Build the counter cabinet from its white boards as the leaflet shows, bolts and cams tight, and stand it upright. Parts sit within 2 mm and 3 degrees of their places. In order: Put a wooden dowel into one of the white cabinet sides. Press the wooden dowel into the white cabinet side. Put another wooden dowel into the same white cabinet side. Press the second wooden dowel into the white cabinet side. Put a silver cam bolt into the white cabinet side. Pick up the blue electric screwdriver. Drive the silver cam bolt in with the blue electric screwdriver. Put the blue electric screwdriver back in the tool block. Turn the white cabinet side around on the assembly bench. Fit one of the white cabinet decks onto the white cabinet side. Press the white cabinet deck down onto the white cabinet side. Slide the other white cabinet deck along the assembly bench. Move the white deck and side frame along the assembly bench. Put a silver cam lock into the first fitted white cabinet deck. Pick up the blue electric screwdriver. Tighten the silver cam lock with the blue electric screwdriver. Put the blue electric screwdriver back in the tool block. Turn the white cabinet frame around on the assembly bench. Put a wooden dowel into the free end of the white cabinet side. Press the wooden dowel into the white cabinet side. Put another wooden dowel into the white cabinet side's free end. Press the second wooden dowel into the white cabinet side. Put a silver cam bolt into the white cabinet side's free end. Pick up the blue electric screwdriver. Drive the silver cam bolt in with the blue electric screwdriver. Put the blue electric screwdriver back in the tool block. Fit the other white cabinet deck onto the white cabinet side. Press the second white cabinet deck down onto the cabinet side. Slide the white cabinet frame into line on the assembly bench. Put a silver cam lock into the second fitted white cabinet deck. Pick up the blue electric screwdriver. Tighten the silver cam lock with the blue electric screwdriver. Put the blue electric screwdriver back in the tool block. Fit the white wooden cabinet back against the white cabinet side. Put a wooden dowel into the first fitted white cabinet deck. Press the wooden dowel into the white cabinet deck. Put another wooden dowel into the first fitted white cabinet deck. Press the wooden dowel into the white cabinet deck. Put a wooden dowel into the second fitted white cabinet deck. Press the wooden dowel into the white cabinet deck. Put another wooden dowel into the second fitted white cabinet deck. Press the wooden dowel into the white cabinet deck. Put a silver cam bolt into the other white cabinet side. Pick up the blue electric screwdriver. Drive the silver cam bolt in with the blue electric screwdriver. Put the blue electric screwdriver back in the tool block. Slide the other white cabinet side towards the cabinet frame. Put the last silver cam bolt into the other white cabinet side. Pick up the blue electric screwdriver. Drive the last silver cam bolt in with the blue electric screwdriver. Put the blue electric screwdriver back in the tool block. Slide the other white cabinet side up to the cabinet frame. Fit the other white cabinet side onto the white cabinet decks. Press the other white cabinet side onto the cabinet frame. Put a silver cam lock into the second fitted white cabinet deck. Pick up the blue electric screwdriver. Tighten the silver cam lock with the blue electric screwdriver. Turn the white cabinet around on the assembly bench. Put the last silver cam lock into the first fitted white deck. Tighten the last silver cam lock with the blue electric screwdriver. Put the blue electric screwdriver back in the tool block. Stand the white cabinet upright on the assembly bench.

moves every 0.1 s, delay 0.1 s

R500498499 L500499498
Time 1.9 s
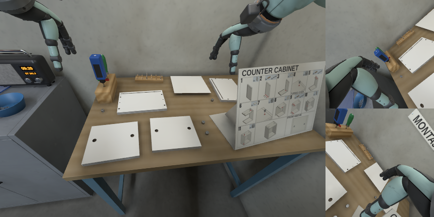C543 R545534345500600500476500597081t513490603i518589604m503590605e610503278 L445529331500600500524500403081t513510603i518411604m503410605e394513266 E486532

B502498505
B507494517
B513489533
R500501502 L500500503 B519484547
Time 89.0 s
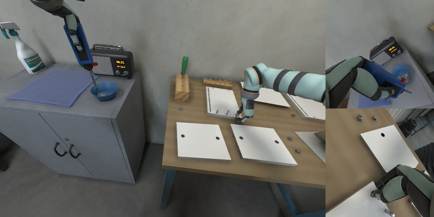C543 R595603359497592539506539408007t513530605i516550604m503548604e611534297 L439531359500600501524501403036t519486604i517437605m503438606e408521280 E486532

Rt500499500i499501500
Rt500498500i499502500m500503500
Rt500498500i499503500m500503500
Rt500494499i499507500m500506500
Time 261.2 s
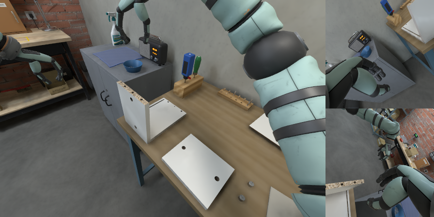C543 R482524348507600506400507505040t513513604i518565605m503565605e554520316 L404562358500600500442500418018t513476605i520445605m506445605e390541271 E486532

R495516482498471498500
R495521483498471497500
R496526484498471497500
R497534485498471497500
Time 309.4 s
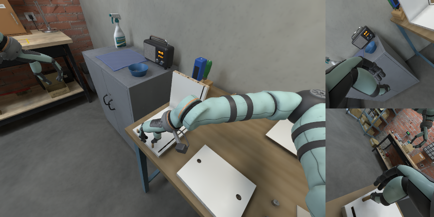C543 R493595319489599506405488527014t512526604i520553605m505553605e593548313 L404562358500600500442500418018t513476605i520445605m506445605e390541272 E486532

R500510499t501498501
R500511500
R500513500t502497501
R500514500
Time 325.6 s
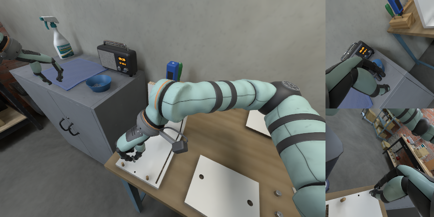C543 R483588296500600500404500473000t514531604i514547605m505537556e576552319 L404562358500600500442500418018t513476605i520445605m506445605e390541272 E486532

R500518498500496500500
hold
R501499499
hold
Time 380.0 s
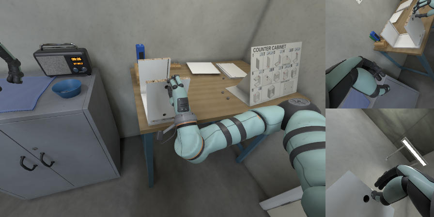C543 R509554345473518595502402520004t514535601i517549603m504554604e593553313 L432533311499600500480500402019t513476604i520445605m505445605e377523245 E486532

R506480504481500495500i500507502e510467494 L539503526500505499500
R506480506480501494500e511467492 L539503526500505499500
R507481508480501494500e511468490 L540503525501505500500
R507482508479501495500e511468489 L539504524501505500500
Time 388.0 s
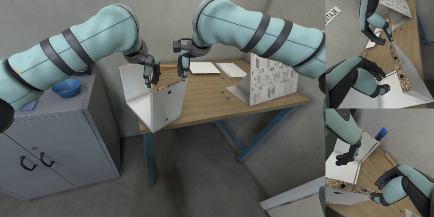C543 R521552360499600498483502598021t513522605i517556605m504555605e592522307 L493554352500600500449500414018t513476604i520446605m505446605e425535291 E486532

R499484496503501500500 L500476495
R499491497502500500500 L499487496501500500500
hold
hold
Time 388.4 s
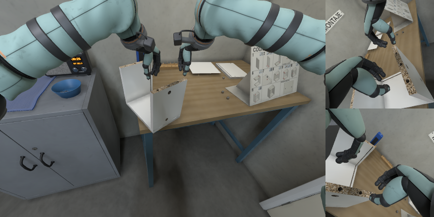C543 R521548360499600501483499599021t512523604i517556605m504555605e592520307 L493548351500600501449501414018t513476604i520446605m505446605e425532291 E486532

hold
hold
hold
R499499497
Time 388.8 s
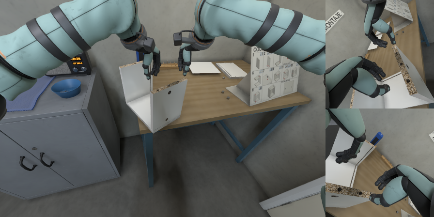C543 R521548359499600501483499599021t512523604i517556605m504555605e592520307 L493549351500600501449500414018t513476604i520446605m505446605e425532290 E486532

L500499498
hold
hold
hold
B505505500
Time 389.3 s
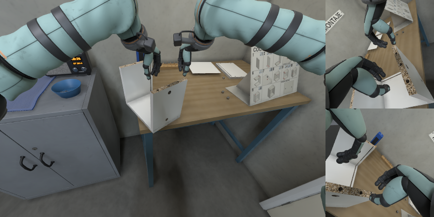C543 R520548359499600501483499599021t512523604i517556605m504555605e592520307 L494549351500600501449501414018t513476604i520446605m505446605e425532290 E486532

L499499498 B516514501
R496499500 B527524503
B535531504
B536533503
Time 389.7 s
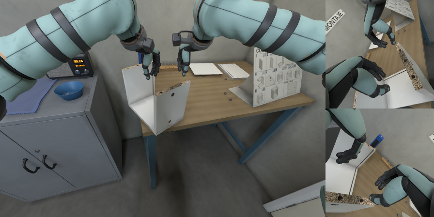C543 R519548360499600501483498599021t512523604i517556605m504555605e586521311 L492549352499600501449501414018t513476604i520446605m505446605e420533293 E486532

R498499500 B532529502
B522520502
B509508501
hold
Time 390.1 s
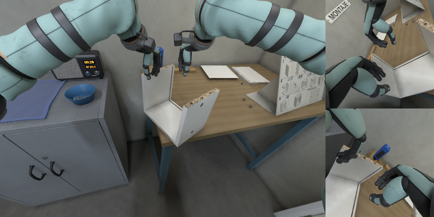C543 R521548358500600501483499599021t512523604i517556605m504555605e596520304 L494549350501600500449501414018t513476604i520446605m505446605e428531288 E486532

hold
hold
hold
hold
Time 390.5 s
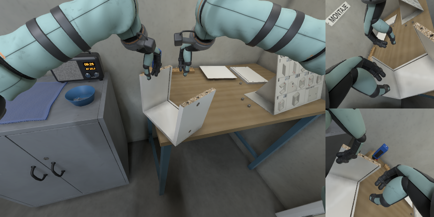C543 R520548359499600501483498599021t512523604i517556605m504555605e591521308 L493548351499600501449501414018t513476604i520446605m505446605e424532291 E486532

hold
hold
hold
hold
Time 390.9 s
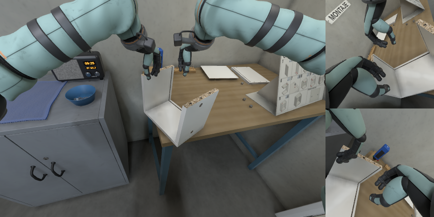C543 R521548359499600501483499599021t512523604i517556605m504555605e593520306 L494549350500600501449501414018t513476604i520446605m505446605e426532290 E486532

R498497500500498500500t500497500i500503500m500504500 L489493493500497500500
R495496502500497500500t500491500i500509500m500509500 L477487486500494500500
R492494504500495500500t500491500i500509500m500510500 L466484477500493500500
R489494506500493499500i500507500 L458484470500493500500
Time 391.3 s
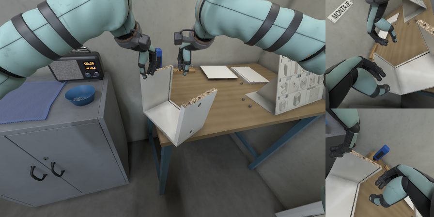C543 R520547360499600501480499598030t512518604i517561605m504561605e591521307 L487545347500600501454501411018t513476604i520446605m505446605e416529287 E486532

R488495508500492499500 L454485467499493500500
R487497509500492500500 L453486467499493500500
R487498510501493501500 L452488467499494500500
R487499510501493500500 L452488467499494500500
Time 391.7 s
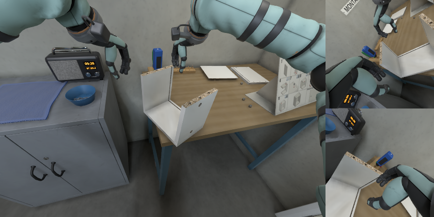C543 R515546364500600500468500595040t512514604i518565605m504566605e587522311 L468540333500600502464502407018t513476604i520446605m505446605e398525275 E486532

R487499510500493500500 L453489467499494500500
R487499510500493500500 L453489467499494500500
R487500510500493500500 L453490467498494500500
R487500510501493500500 L453490467499494500500
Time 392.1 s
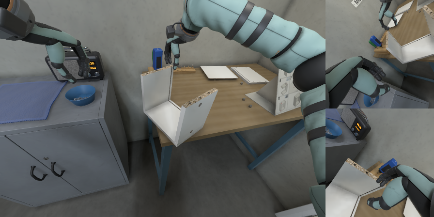C543 R509546370500600500458500591040t512514604i518565605m504566605e581525314 L447535320500600501473502404018t513476604i520446605m505446605e383523256 E486532

R488501510501493500500 L453491467499493501500e477501455
R488501509500493500500 L453491467499493501500e480503453
R489501509500493500500 L453492468499494500500
R490502509501494500500 L453493467499493500500
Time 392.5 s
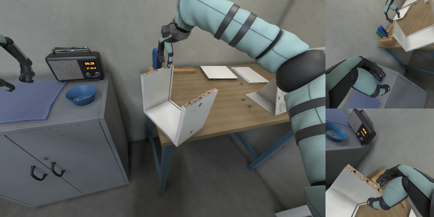C543 R503547374500600500449500586040t512514604i518565605m504566605e574527317 L427532306500600501482501402018t513476604i520446605m505446605e374523234 E486532

R490504508501494500500 L453495467499493500500
R492504507500493500500 L455497468499493500500
R495505504500494500500 L464502474499493501500
R497506502500496501500 L475506481499493501500
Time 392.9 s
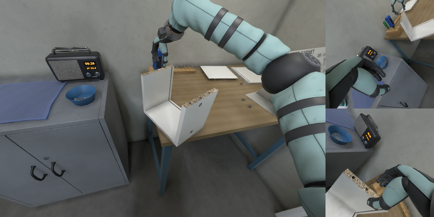C543 R499549378501600500440500580040t512514604i518565605m504566605e570529319 L407531293501600501493501400018t513476604i520446605m505446605e373522210 E486532

R500504501500498501500 L488504490
hold
L501499500
hold
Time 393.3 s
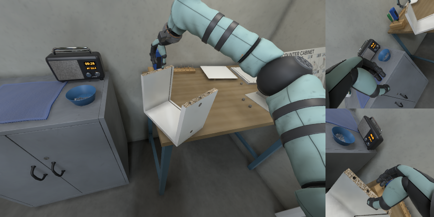C543 R498551379500600500438500579040t512514604i518565605m504566605e569531319 L402533289500600500497500400018t513476604i520446605m505446605e374521205 E486532

R501498499
hold
L502498499
hold
hold
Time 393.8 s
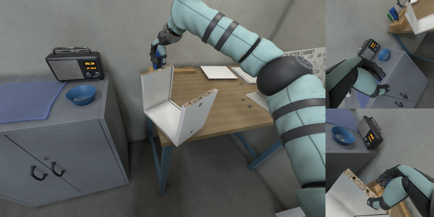C543 R498551379500600500438500579040t512514604i518565605m504566605e569530319 L402533289500600500497500400018t513476604i520446605m505446605e374521205 E486532

L502498499
hold
hold
R501508498
R502518498
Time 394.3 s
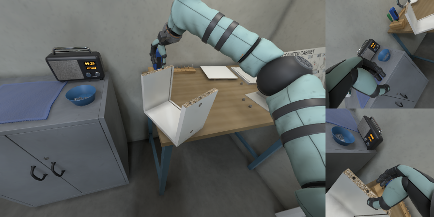C543 R498553379500600500438500579040t512514604i518565605m504566605e570531319 L402533289500600500497500400018t513476604i520446605m505446605e374521205 E486532

R502523499
R502523499
R501524499
R501522499
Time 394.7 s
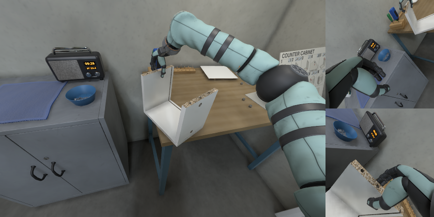C543 R499564379500600500438500579040t512514604i518565605m504566605e572537320 L402533289500600500497500400018t513476604i520446605m505446605e374521205 E486532

R501513499
hold
hold
hold
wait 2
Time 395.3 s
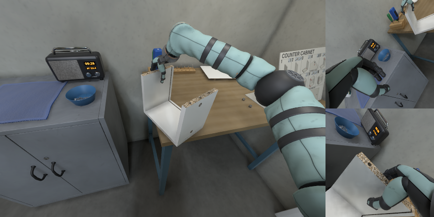C543 R499567379500600500438500579040t512514604i518565605m504566605e573539320 L402533289500600500497500400018t513476604i520446605m505446605e374521205 E486532

R502498500
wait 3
Rt500505500i500495500m500495500
hold
Rt500505500i500495500m500495500
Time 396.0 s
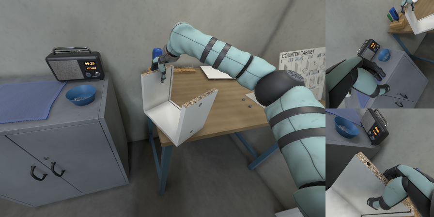C543 R499567379500600500438500579036t512515604i517563605m504564606e573539320 L402533289500600500497500400018t513476604i520446605m505446605e374521205 E486532

Rt500504500i500495500m500495500
Rt500503500i500495500m500495500
Rt500503500i500495500m500495500
Rt500503500i500495500m500494500
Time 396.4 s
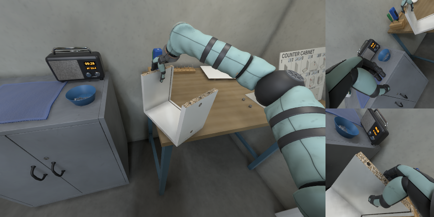C543 R499567379500600500438500579025t512520604i517557605m504558606e573539320 L402533289500600500497500400018t513476604i520446605m505446605e374521205 E486532

Rt500504500i500495500m500494500
Ri500495500m500494500
Rt500504500i500495500m500494500
Rt500504500i500495500m500496500
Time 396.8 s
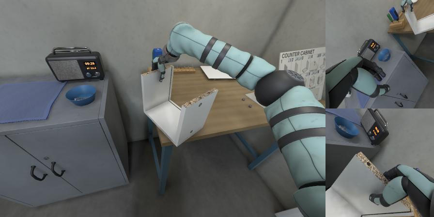C543 R499567379500600500438500579016t513523604i517552605m504551606e573539320 L402533289500600500497500400018t513476604i520446605m505446605e374521205 E486532

Rt500504500i500498500m500500499
Rt500504499i500497499m500497498
Rt501511496i500492497m500494497
Rt502518494i499487495m500491497
Rt502518493i499487494
Rt502519493i499487494m500491496
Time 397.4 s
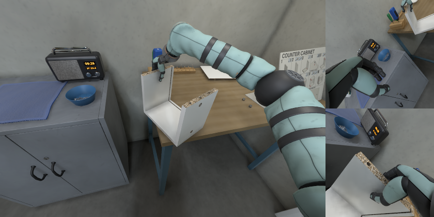C543 R499567379500600500438500579011t513526604i518549605m503549605e573539320 L402533289500600500497500400018t513476604i520446605m505446605e374521205 E486532

Ri500487495
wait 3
R505498501500501500500
R508498503500503500500
R511499505500506500500
R514499507500508500500
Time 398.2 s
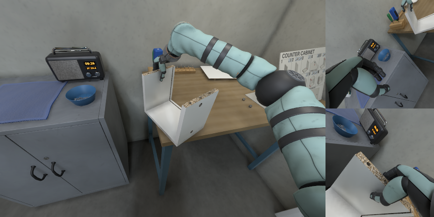C543 R501567380500600500441500581011t513526604i519549605m503549605e574539319 L402533289500600500497500400018t513476604i520446605m505446605e374521205 E486532

R515499508500508500500
R515499508500508500500
R514499508500508500500
R514499508500508500500
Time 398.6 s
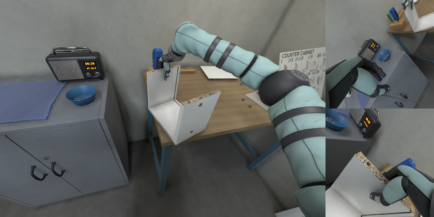C543 R506567384500600500451500587011t513526604i519548605m503549605e576538319 L402533289500600500497500400018t513476604i520446605m505446605e374521205 E486532

R514499508501508500500
R515499508501508500500
R515499508500508500500
R515499508500508500500
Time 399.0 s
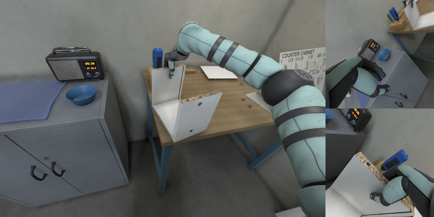C543 R512567388500600500462500593011t513526604i519548605m503549605e577538319 L402533290500600500497500400018t513476604i520446605m505446605e374521205 E486532

R514499508500508500500
R514499507500507500500
R512500506500506500500
R509500504500505500500
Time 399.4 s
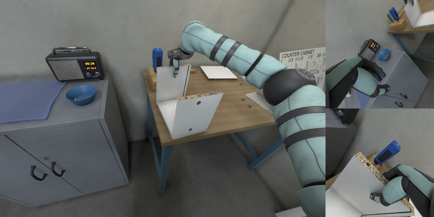C543 R518567392500600500473500596011t513525604i519548605m503549605e578537318 L402533290500600500497500400018t513476604i520446605m505446605e374521205 E486532

R505499502
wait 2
Rt501515495i499491496m501495498
Rt500505499i499497499m500498500
Rt500499500i500501500m500501500
Rt500499500i500502500m499501500
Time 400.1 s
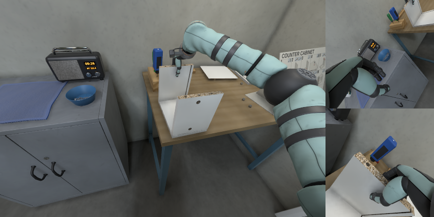C543 R519567393500600500476500597013t513524604i518549605m503549606e577537319 L402533290500600500497500400018t513476604i520446605m505446605e374521205 E486532

Rt500499500i500502500m500502500
Rt500498500i500503500m500503500
R501499499t500495500i500507500m500508500
Rt500489499i500513500m500513499
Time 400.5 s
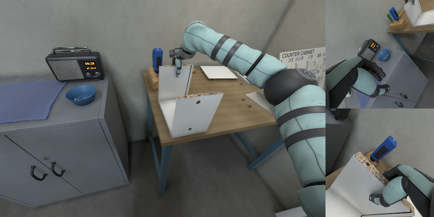C543 R519567393500600500476500597019t513521604i518552605m503553605e577537318 L402533289500600500497500400018t513476604i520446605m505446605e374521205 E486532

Rt500489500i500513500m500513500
Rt500494500
Rt500499500
Rt500501500
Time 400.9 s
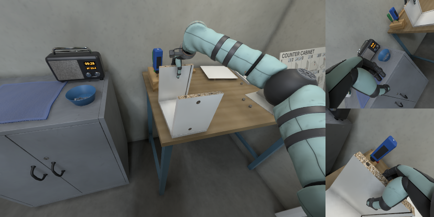C543 R519567393500600500476500597040t513513604i518565605m503566605e577537318 L402533289500600500497500400018t513476604i520446605m505446605e374521205 E486532

Ri499501500
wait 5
R501497499
R501491499
R501485499
R501480498
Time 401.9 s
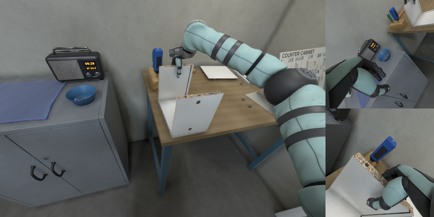C543 R519565393500600500476500597040t513513604i517565605m503566605e577536318 L402533289500600500497500400018t513476604i520446605m505446605e374521205 E486532

R501475498
R501472499
R500473499
R501478499
